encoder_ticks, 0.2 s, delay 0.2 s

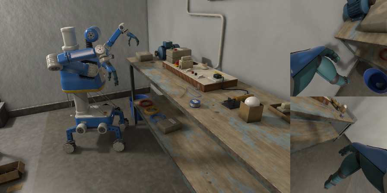R joints 76 143 -58 132 -87 82 -112, 319 -498 824, 0 0 -100, 57 -82 0, 96, tips 15 -12 123, 21 106 124, 4 106 125. L joints -5 93 53 103 96 -100 15, 402 478 893, 0 0 -100, -100 0 0, 68, tips 15 -5 124, 21 -89 125, 4 -89 126. Torso joints 237. Base. Camera 583 -1819 1298, -3 91 -41, 100 1 -5
2913,3677,1390,3548,1058,2976,772,96,15,-12,123,21,106,124,4,106,125,1985,3108,2648,3220,3138,915,2218,68,15,-5,124,21,-89,125,4,-89,126,237,0,0,2048

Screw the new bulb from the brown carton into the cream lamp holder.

2907,3678,1396,3545,1062,2974,770,96,15,-12,123,21,106,124,4,106,125,1989,3109,2646,3218,3139,914,2218,68,16,-6,124,21,-89,125,4,-88,126,270,0,0,2048
